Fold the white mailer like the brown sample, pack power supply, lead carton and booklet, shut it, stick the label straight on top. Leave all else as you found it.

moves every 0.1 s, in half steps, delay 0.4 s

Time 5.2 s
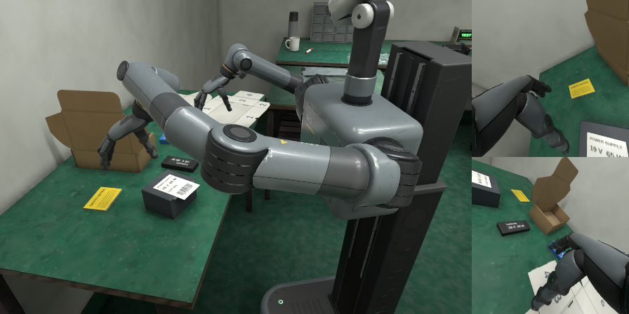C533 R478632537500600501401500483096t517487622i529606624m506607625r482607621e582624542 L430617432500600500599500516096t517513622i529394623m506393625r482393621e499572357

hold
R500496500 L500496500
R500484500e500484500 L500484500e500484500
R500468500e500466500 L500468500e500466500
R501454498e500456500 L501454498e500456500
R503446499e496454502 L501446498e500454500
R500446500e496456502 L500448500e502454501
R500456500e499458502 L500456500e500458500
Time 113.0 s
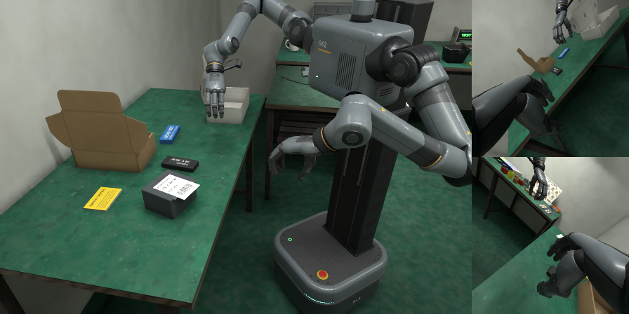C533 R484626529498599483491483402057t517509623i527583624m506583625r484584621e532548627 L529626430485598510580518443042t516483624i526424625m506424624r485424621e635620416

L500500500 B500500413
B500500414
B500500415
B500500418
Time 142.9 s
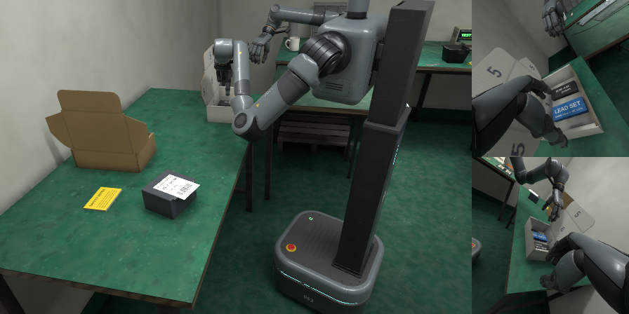C533 R530622664489599487434483427031t517523623i526570625m506571625r485571621e629579654 L489627583499600503510503401089t516506624i528401625m506400625r487460566e510624484

L479456405498480499500
L473460403498480499500
L466468404498480499500e519500463
L460476402498480499500e522502466
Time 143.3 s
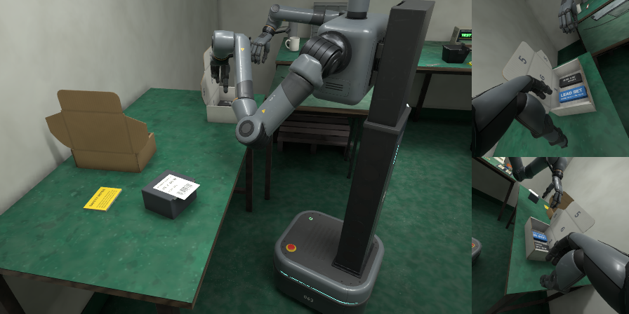C533 R530622663489599487434483427031t517523623i526570625m506571625r485571621e629578654 L486616563499600503525503403089t516506624i528401625m506400625r487460566e513623472

L452484403498478499500e522490450
L447488404498478499500e521478440
L447490404498480499500e521482452
L447490404500480500500e521490464
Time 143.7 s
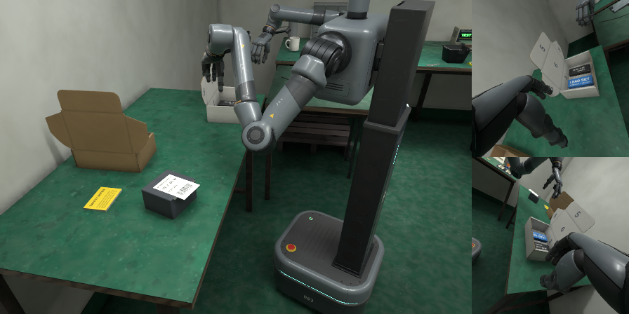C533 R530623663489599487434483427031t517523623i526570625m506571625r485571621e630578654 L479608542498600503540503408089t516506624i528401625m506400625r487460566e517623462

L448490407500480500500e520478454
L448490407497480501500e516474456
L448490407497478501500
L448490407500478500500
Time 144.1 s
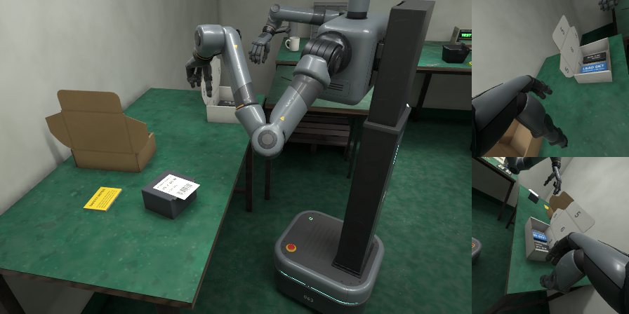C533 R530622663489599487434483427031t517523623i526570625m506571625r485571621e630578654 L467605519498600503555503417089t516506624i528401625m506400625r487460566e523620450

L448490407500480500500
L448490407499480502500
L449490405497478501500
L448490407498478499500
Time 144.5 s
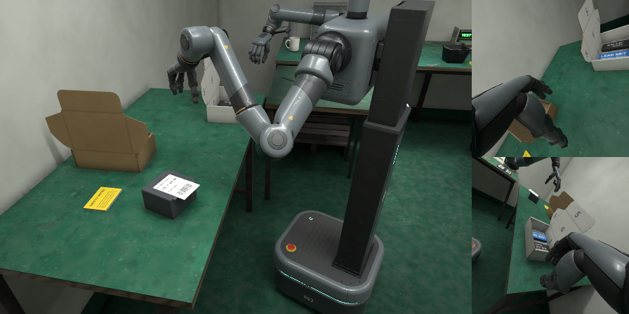C533 R530622663489599487434483427031t517523623i526570625m506571625r485571621e630578654 L457603502498600502566503425089t516506624i528401625m506400625r487460566e525616444

L444496410500478500500
L438506415499480502500
L432524426499480502500
L426542441499478502500
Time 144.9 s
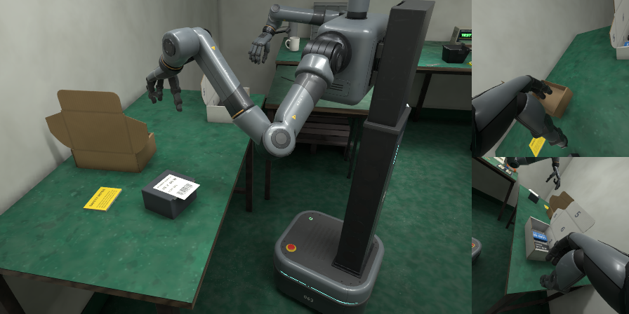C533 R530622663489599487434483427031t517523623i526570625m506571625r485571621e630578654 L446600481498600502577502436089t516506624i528401625m506400625r487460566e525614441

L425558459497478501500
L424568472497480501500
L423574478499480502500
L423576481499478502500
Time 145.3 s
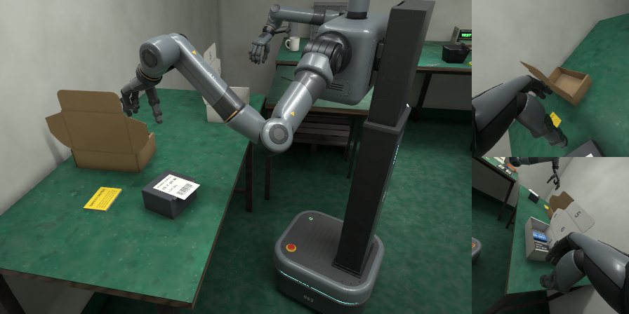C533 R530622663489599488434483427031t517523623i526570625m506571625r485571621e630578654 L432603464498600502586503449089t516506624i528401625m506400625r487460566e523610440

L423576481499478502500
L423574481499480502500
L424574484498480503500
L428570484498480503500
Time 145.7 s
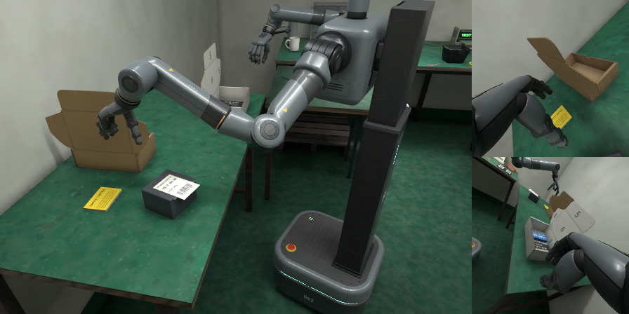C533 R530622663489599488434483427031t517523623i526570625m506571625r485571621e630578654 L415618457499600501593502463089t516506624i528401625m506400625r487460566e519608443

L457544491
L484514500499496502500
R500498500 L499500502
hold
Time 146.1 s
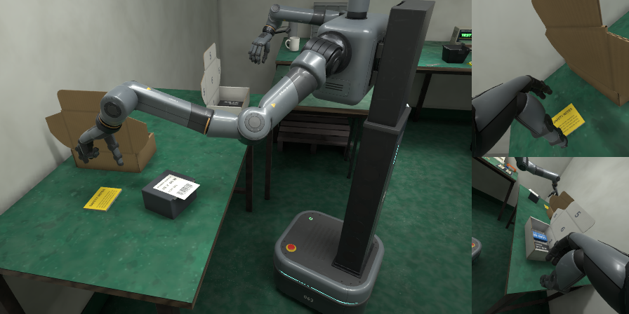C533 R530622663489599488434483427031t517523623i526570625m506571625r485571621e630578654 L399633453498600501598502478089t516506624i528401625m506400625r487460566e510606450

R500500500
hold
L498502503
L497502505
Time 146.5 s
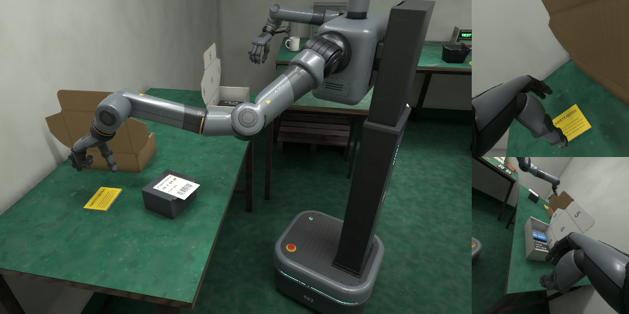C533 R530622664489599488434483427031t517523623i526570625m506571625r485571621e629578654 L395637452498600500598502482089t516506624i528401625m506400625r487460566e507605454

R503500499
hold
hold
hold
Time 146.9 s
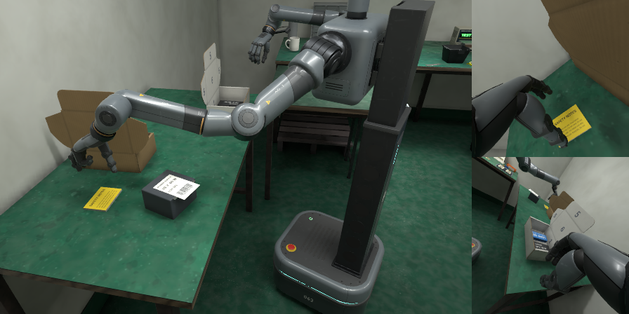C533 R530622664489599488434483427031t517523623i526570625m506571625r485571621e629578654 L395637452498600500598502481089t516506624i528401625m506400625r487460566e507605454

L497528494
L495558488500498500500
L495572485
L493572484
L496572491
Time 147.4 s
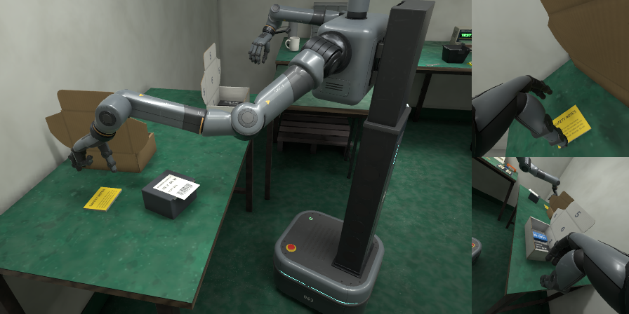C533 R530622663489599488434483427031t517523623i526570625m506571625r485571621e630578654 L394637452498600500598502481089t516506624i528401625m506400625r487460566e506605454

L500572496
L500556500
L502538501
L500518500
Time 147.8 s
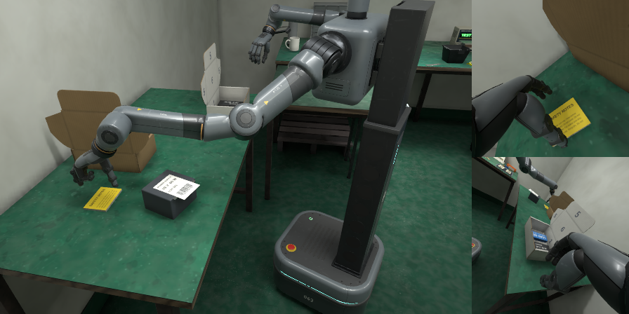C533 R530622663489599488434483427031t517523623i526570625m506571625r485571621e630578654 L393651449498600501598502482089t516506624i528401625m506400625r487460566e505606457

hold
hold
Lt501500500m500501500
L502506497t501497500i500503500m500503500
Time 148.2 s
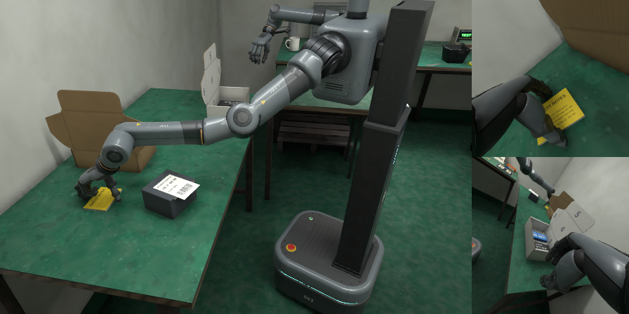C533 R530622664489599488434483427031t517523623i526570625m506571625r485571621e630578654 L393663449498600501598503482089t516506624i528401625m506400624r487460566e504607461

L502498497t500495500i500505500m500506500
L501492498i500505500
R498498499 L500490500t500495500i500505500m500506500
Li500501500m500501500
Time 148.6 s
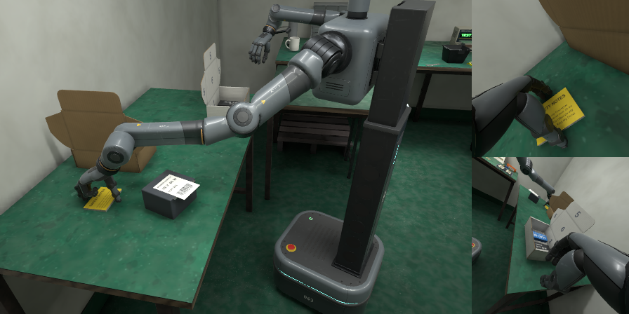C533 R531622664489599487434483427031t517523623i526570625m506571625r485571621e630578654 L393663449497600500598503482090t516507624i528401625m506401624r487460566e504607461

Lt500491501i500504500m500505500r500500499
Lt500498500i500502500m500503500r500500501
L499500502t500494500i499507500m500508500
Lt500491499i499511500m500510500r500500501
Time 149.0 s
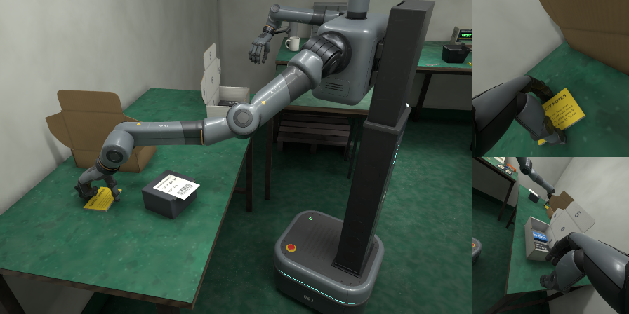C533 R530622663489599488434483427031t517523623i526570625m506571625r485571621e630578654 L393662449498600500598502482078t517501624i528407625m506407624r487460566e504607460

Lt500490500m500505501
Lt500503500i500498500m500505500
Lt500497500i500501500m500503500r500500499
R500500500 Lt501488499i500505499m500507498r500500497
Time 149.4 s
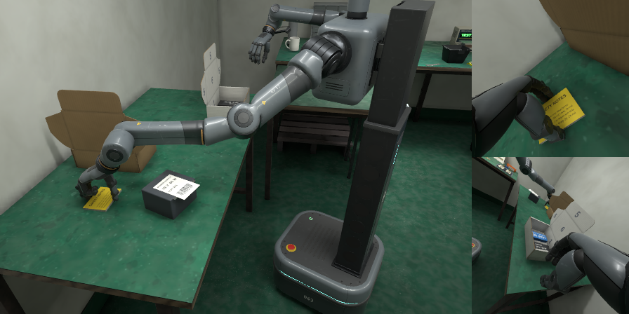C533 R530622663489599488434483427031t517523623i526570625m506571625r485571621e629578654 L393662449498600500598502482069t517496624i527411625m506411624r487460567e504607460

Lt501478498i499512499m500510498
Lt501479497i499510499m500511497r500500497
Lm500511498r500500497
R498500499 L502504497t502480498i499508500r500500497
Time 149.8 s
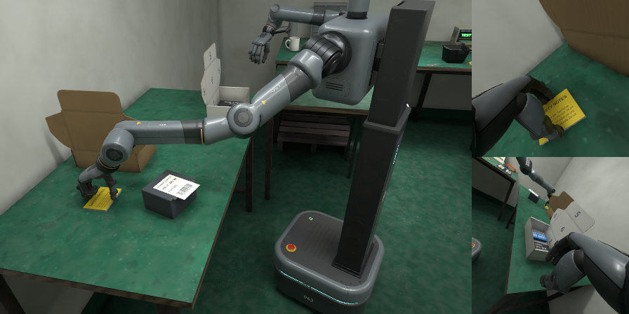C533 R530622664489599488434483427031t517523623i526570625m506571625r485571621e629578654 L393662449498600500598503482059t517492624i527416625m506417625r487460567e504607460

Lt502482498m500510498r500500497
Lt501483498i500507499r500500497
L501502498t501482498i499508499
L501500498t502480498i499509499m500511498r500499498
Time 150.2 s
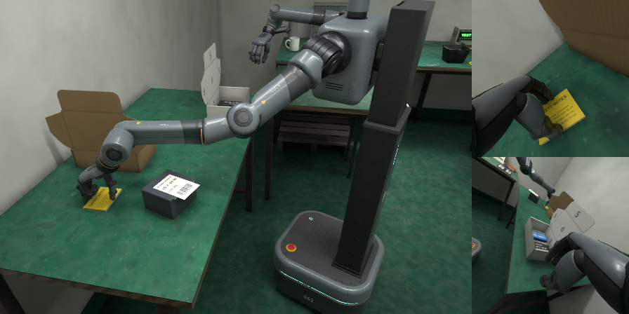C533 R530622664489599487434483427031t517523623i526570625m506571625r485571621e630578654 L393662449498600500598502482054t516489624i527419625m506416625r487460563e504607460

L499494497t502480497r500499498
L499486497m500512498
L500472500r500499499
L500440500
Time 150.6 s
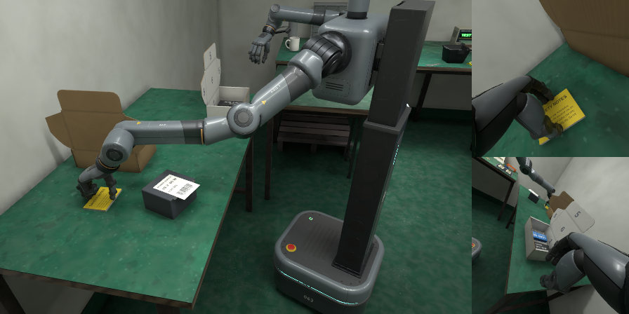C533 R530622664489599488434483427031t517523623i526570625m506571625r485571621e629578654 L393662449498600501598502482054t516488624i527419625m506416625r487460559e504607460

R502500501 L502408504
L518396506t502479497r500499499
L540406507
L567434511
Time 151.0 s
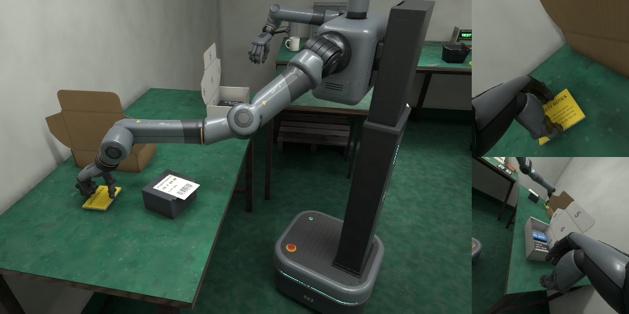C533 R530622663489599488434483427031t517523623i526570625m506571625r485571621e629578654 L393659449498600500598502482054t516488624i527419625m506416625r487459557e505607459

L590460516
L604480516
L607490518
L609494519
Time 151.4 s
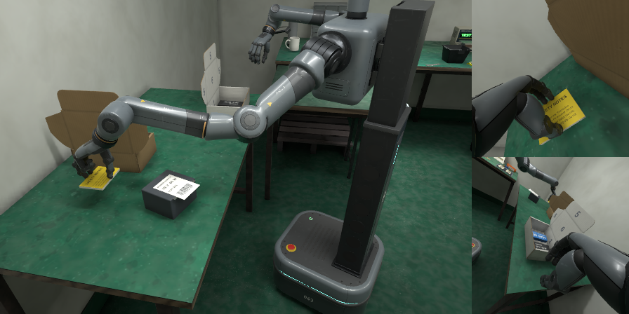C533 R530622664489599487434483427031t517523623i526570625m506571625r485571621e629578654 L397639450497600500598503482054t516488624i527419625m506416625r486457556e509607452

L607494518
L606496520
L604496528
L593498547
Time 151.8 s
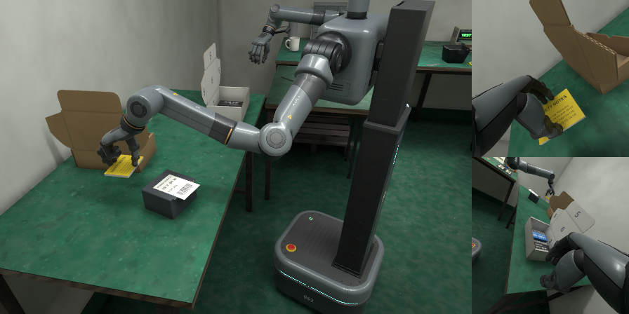C533 R530622664489599487434483427031t517523623i526570625m506571625r485571621e629578654 L418633453497600500598503482054t516488624i527419625m506416625r486457556e527616443

L575500569
L550504589
L528508604
L515508610
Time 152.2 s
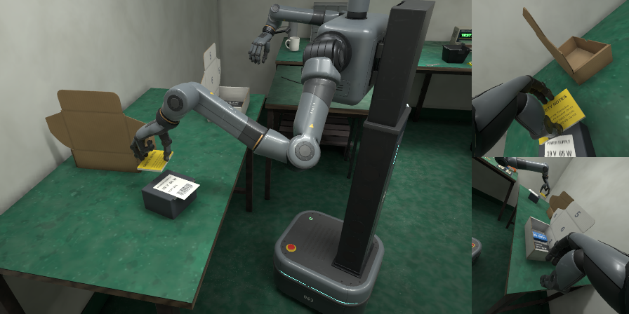C533 R530622663489599487434483427031t517523623i526570625m506571625r485571621e629578654 L443631459497600500598503483054t516488624i527419625m506416625r486457556e549625440

R500500500 L508506609
L508506606
L509508607
R498500499 L512508607
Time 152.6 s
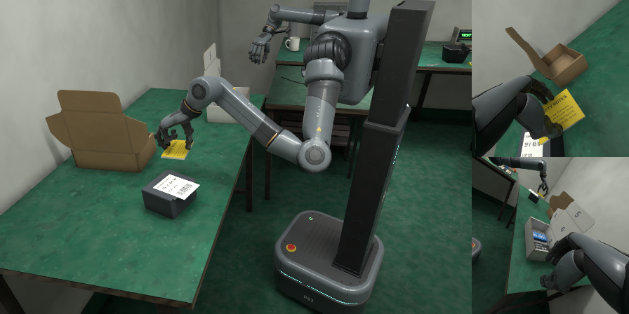C533 R530622664489599488434483427031t517523623i526570625m506571625r485571621e629578654 L453632476497600500598503483054t516488624i527419625m506416625r486457556e551627442

L515506606
R500500500 L520504604
L530504603
L542502599502502501500
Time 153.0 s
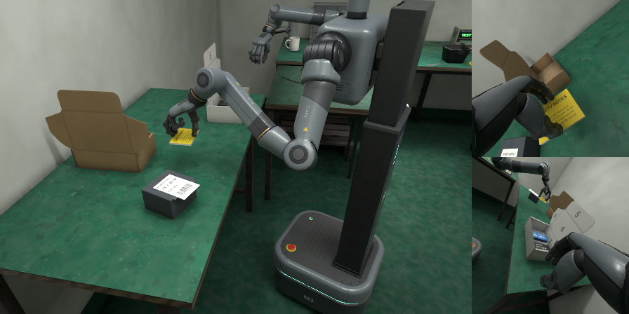C533 R530622664489599488434483427031t517523623i526570625m506571625r485571621e630578654 L455633499497600500598502483054t516488624i527419625m506416625r486457556e544630448

L549500595
L555498592
L557500593e476508553
L557500593
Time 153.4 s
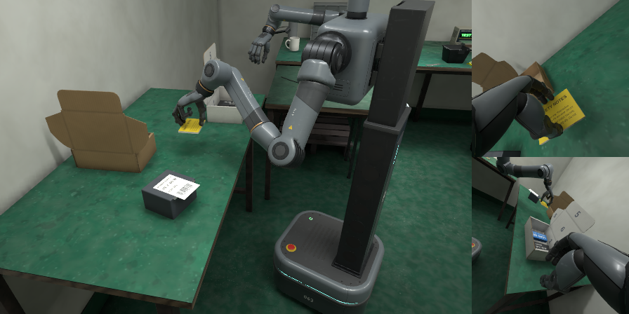C533 R530622664489599488434483427031t517523623i526570625m506571625r485571621e629578654 L460635524497600500598503483054t516488624i527419625m506416625r486457556e534633460

L558500591
L559498590
L556500590
L550500594
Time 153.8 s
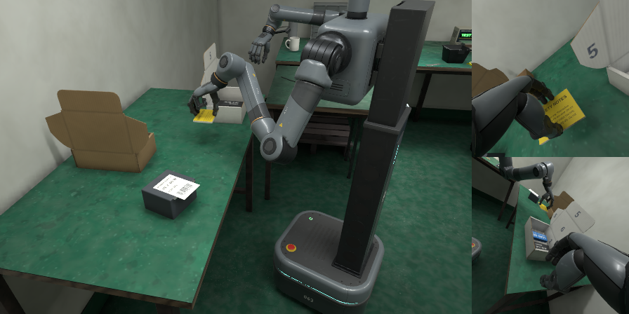C533 R530622663489599488434483427031t517523623i526570625m506571625r485571621e629578654 L472635544497600501598503482054t516488624i527419625m506416625r486457556e530635471

L543502597e485494582
L533504602e484488583
L522506605
L512506607e481472581
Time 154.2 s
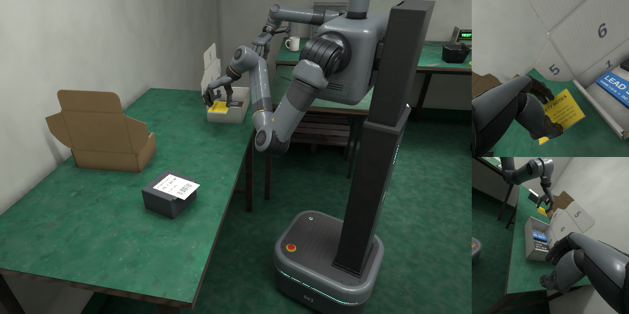C533 R530622664489599488434483427031t517523623i526570625m506571625r485571621e629578654 L483635562497600501598503482054t516488624i527419625m506416625r486457556e528636483

L508508606e459454571
L503508606e446440566
R500500500 L499508597e450438561
L498504559e472460537
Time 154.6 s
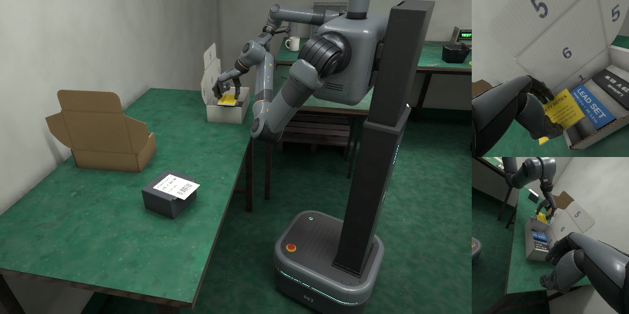C533 R530622664489599488434483427031t517523623i526570625m506571625r485571621e629578654 L491636584497600500598503482054t516488624i527419625m506416625r486457556e525634501

hold
hold
R500498496 L499500497
L498500499
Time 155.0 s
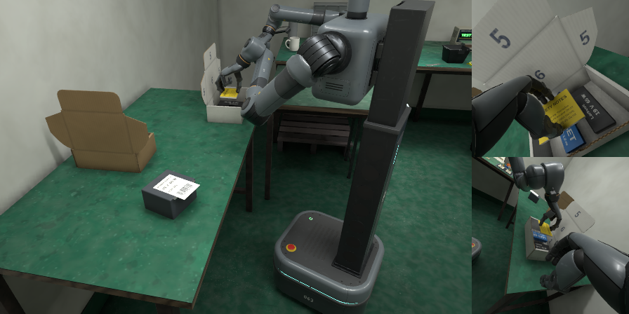C533 R530623664489599488434483427031t517523623i526570625m506571625r485571621e629578654 L492637606497600500598503482054t516488624i527419625m506416625r486457556e516622517

hold
hold
L503498499
L504498498
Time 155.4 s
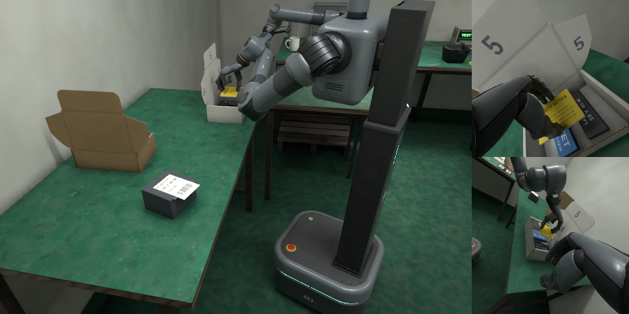C533 R530622663489599488434483427031t517523623i526570625m506571625r485571621e629578654 L492637609497600501598503482054t516488624i527419625m506416625r486457556e515621518

hold
hold
hold
L498526503e492496493
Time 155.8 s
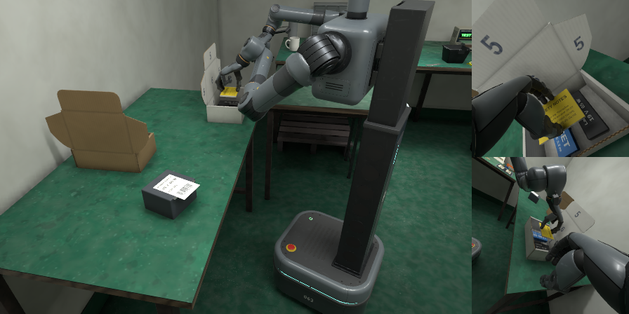C533 R530622664489599487434483427031t517523623i526570625m506571625r485571621e629578654 L492638609498600501598503482054t516488624i527419625m506416625r486457556e515621518

L497554505e497502489
R500500500 L498570503e505512487
L500570500
L500554500
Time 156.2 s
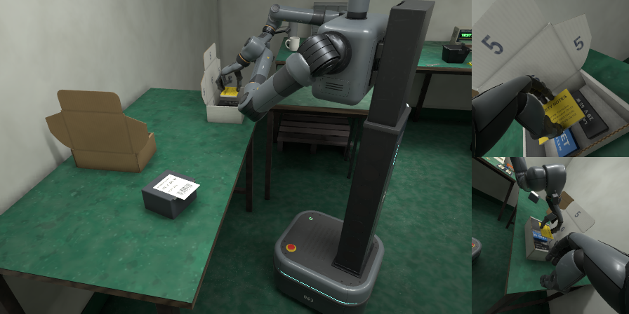C533 R530622664489599488434483427031t517523623i526570625m506571625r485571621e629578654 L492640609498600501598503482054t516488624i527419625m506416625r486457556e514620518

L500534500500500500500t502480497
Lt501485498i500506499m500509498r500501502
Lt501495500i500501500m500504499r500501505
Lt501506500i501493500m500496500r500502509
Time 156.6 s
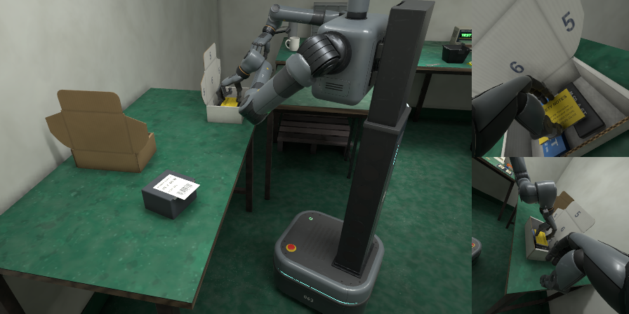C533 R530623664489599487434483427031t517523623i526570625m506571625r485571621e629578654 L492652610498600501598502482054t516488624i527419625m506416625r486457556e515623516

Lt501507500i501492500m500495500r500501508
Lt500508500m500494500
Lt500504500m500497500r500500502
Lt500501500m500499500
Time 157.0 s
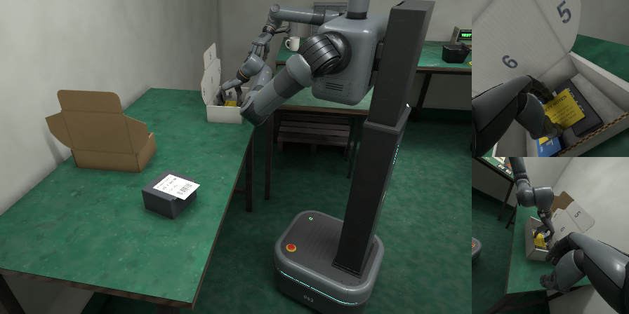C533 R530622664489599488434483427031t517523623i526570625m506571625r485571621e629578654 L492655610498600501598502482054t516488624i527419625m506416625r487459560e516624515

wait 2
R476492498494512494500 L502460492509500496500t500496500i499506500m500506500
R454486496488524489500 L505422484517500494500t500490500i499511500m500511500
R444482493487528486500 L503410474519500490500t500489500i499512500m500512500
R444482493488528484500 L501416466519500490500t500490500i499512500m500512500e490502466
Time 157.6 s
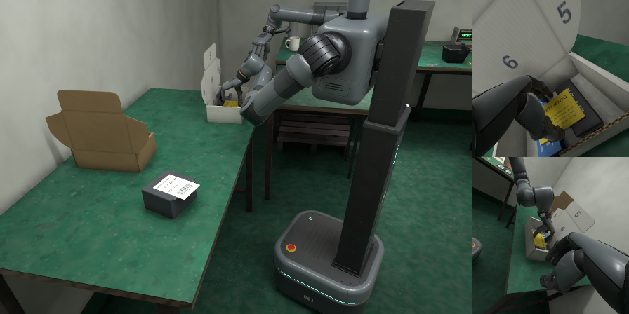C533 R530622664489599488434483427031t517523623i526570625m506571625r485571621e629578654 L492655610498600501598502482068t517496624i527411625m506411625r487460566e516624515

R445480496488528484500 L500428449519500490500t500491500i500505500m500505500e491508451
R446480497487528486500 L498440432519500490500t500492500i500505500m500505500
R448480498487528486500 L492448422519500490500t500496499i500504499m500504499
R448478498487528486500 L483452421519500490500t500500499i500502500m500503500
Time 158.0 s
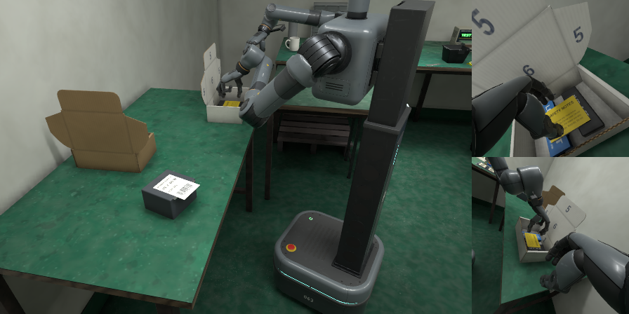C533 R521620663495598481421484440031t517523623i526570625m506571625r485571621e621578655 L493640606503599513598500482047t517486624i526423625m506422625r487460566e514624509

R450478499487528486500 L475450428519500490500t500497499i500502499m500502499
R450478499487528486500 L467446433519500490500t501489498i500504499m500504498r500500498
R449478500488528484500 L462442438519500490500t500500501i500500501m500501500r500500501
R449478500488528484500 L459440444519500490500t500497500i500502500m500502500r500500499e503500467
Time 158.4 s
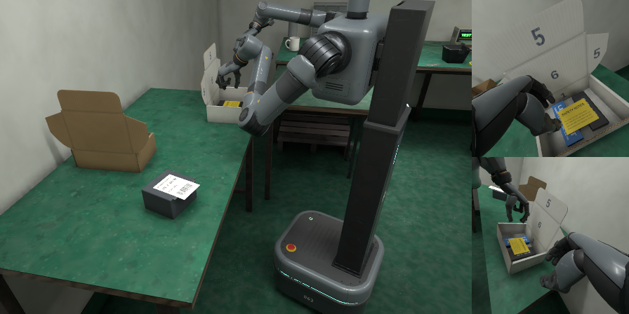C533 R511616662500596473410488457031t517523623i526570625m506571625r485571621e613578654 L492628594508596526598496481033t517478624i526429625m506428625r487460566e515627498

R448478498487528486500 L456438444521498491500t499505501i500497501m500497501r500500501e501498475
R448478498487530486500 L453440445521498491500i500498500
R448482498487528486500 L446456446519500490500
R447486495489528487500 L436474451519500490500
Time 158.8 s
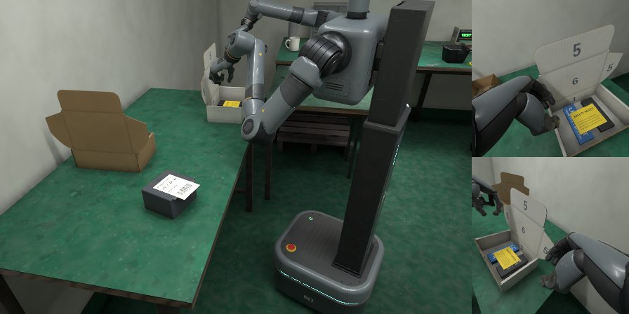C533 R500611662505593463403496478031t517523623i526570625m506571625r485571621e602576653 L486616580515590540598492480024t517472623i525432624m506432623r487460566e517630487

R449500491487528486500 L430512469519500490500
R455510490489526487500 L435542485518500492500
R472512493493516492500 L461538496512498495500
hold
